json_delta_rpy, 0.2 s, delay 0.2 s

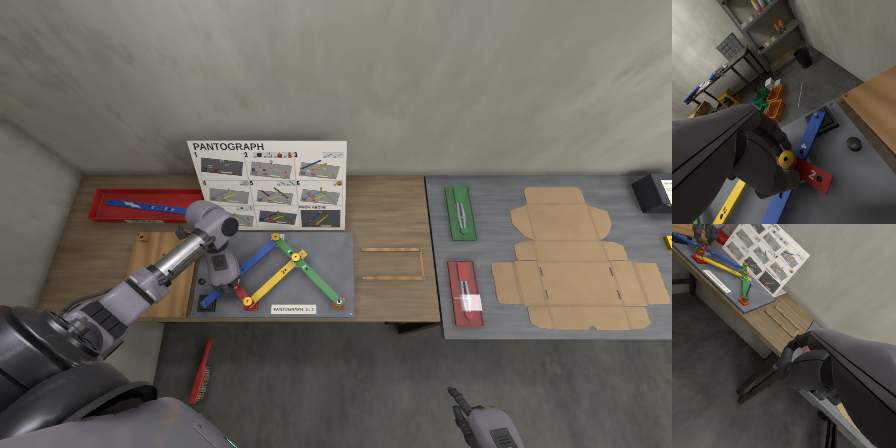R 251 -270 166, 0 0 -100, 70 71 0, 0, tips 33 78 95, 26 110 121, 5 40 64, -11 37 59, -27 36 54. L 189 397 49, 0 1 -100, 71 71 1, 29, tips 16 -24 124, 22 -68 125, 5 -67 126, -12 -41 58, -27 -39 53. Base. Head 35 68. Camera 207 33 939, 31 22 -93, 57 -82 0

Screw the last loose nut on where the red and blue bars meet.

{"left": {"position": {"x": 0.6, "y": -0.9, "z": 0.6}, "rotation": {"roll": -0.4, "pitch": -0.1, "yaw": 23.6}, "ring": {"ring_x": 0.2, "ring_y": -0.7, "ring_z": 2.2}, "little": {"little_x": -0.5, "little_y": 0.1, "little_z": 1.7}}}
